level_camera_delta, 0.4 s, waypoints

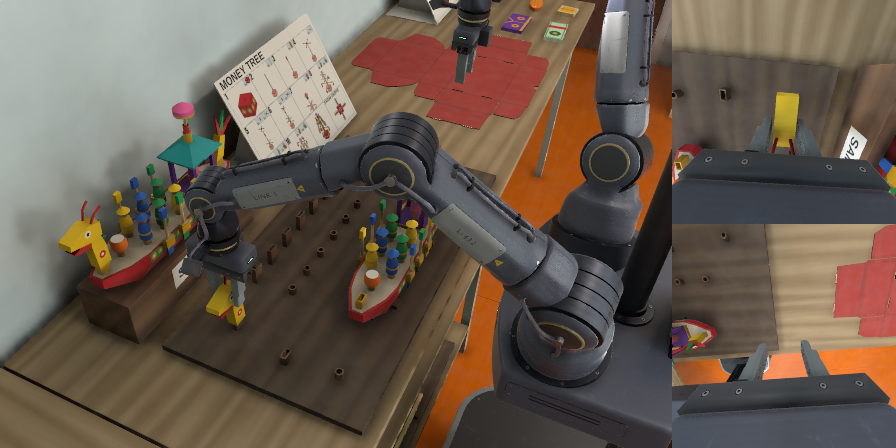R 293 721 1380, -1 100 1, 44 0 90, 48. L -187 853 810, 0 100 0, -90 0 44, 33. Base. Camera 1746, 0 65 76, 100 0 0

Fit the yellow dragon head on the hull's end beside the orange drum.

R500500500 L500499499500500501489 B500500500
